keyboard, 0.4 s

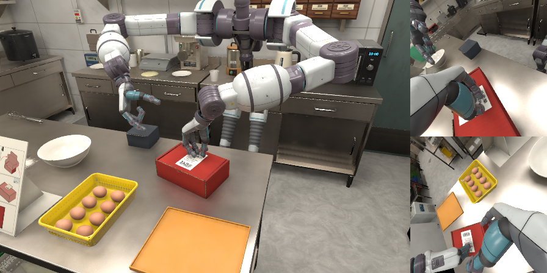R -232 423 940, 88 36 -30, -47 74 -48, 69, tips 21 -2 153, 21 119 155, 9 54 93. L -36 557 871, 14 99 -9, 80 -16 -58, 13, tips 21 -42 153, 30 -76 155, 6 -74 155. Base. Camera 1464, -1 49 87, 100 2 0

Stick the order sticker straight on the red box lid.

R> z16 thumb 0 -7 -1 index 0 9 -2 L> a8 f1 s12 index 0 1 -1
